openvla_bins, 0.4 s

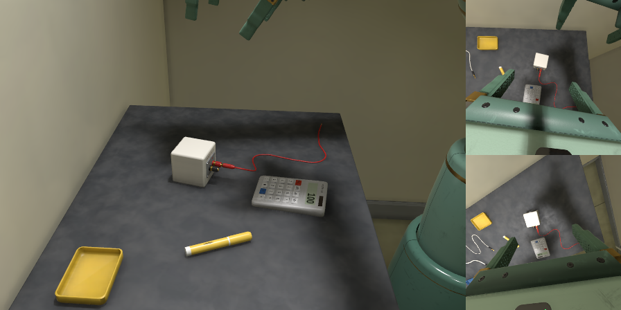R -57 -288 872, -14 82 56, 31 -50 81, 110. L 43 -231 783, -51 63 58, 31 -50 81, 110. Base. Camera 570, 1 -85 -53

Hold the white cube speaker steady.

128 140 136 128 128 128 255 128 139 135 128 128 128 255 128 128 128
